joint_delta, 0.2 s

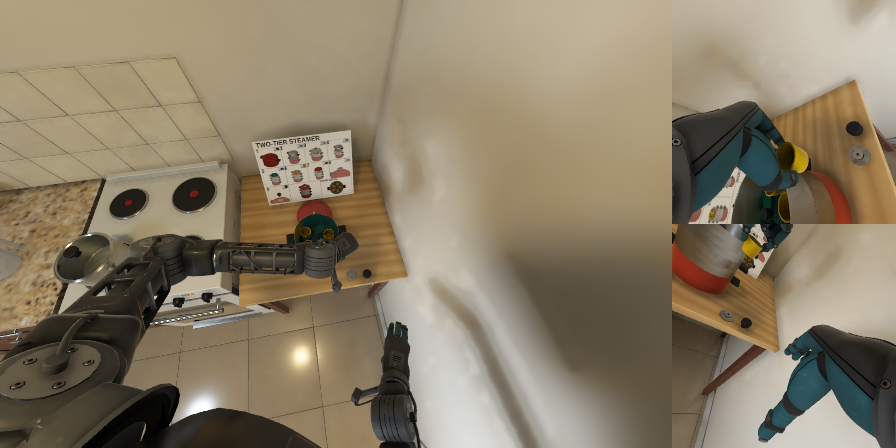R joints -44 15 -27 129 -38 -47 29, 267 -132 978, 16 -15 -98, 97 20 13, 96, tips 15 -12 123, 21 106 124, 4 106 125, -13 107 122. L joints 33 42 -70 114 9 -67 41, 462 119 1023, 12 23 -96, -89 46 0, 20, tips 15 -21 124, 15 -69 125, 6 -45 64, -10 -42 58. Torso joints 676. Base. Head 25 63. Camera 217 27 1740, 41 19 -89, 43 -90 0

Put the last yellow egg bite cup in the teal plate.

R500499499500499499500500i500500500r500500500 L539565519522602562405485t500491498i501509498m500500500r499499499 B500500500
